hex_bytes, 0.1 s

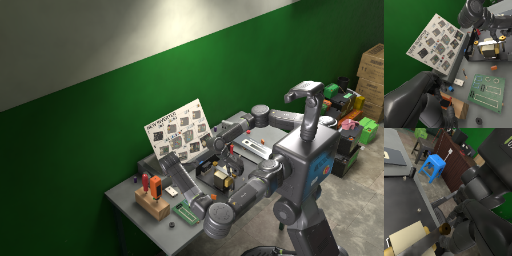R 214 1256 1372, 0 100 0, 98 0 -19, 18, tips 15 24 125, 15 70 125, 6 43 74, -10 40 66, -21 39 59. L -82 1102 1162, 0 100 0, 6 0 -100, 20, tips 17 -22 107, 17 -72 108, 6 -43 74, -10 -40 66, -21 -39 59. Base. Camera 1375, 0 57 82, 100 1 0

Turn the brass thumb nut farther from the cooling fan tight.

800800800800800800D4F7F982A8008047DB801800800800800800800800800800800800800800800800C83800800800800800800800800800800800800800800800800800800
